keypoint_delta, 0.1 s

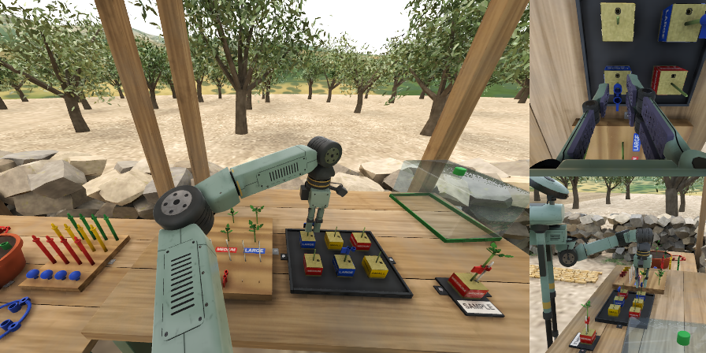R 153 399 442, 0 100 0, -4 0 -100, 24. Base. Camera 476, 0 46 89, 100 0 0

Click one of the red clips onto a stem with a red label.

R500498500 B500500500
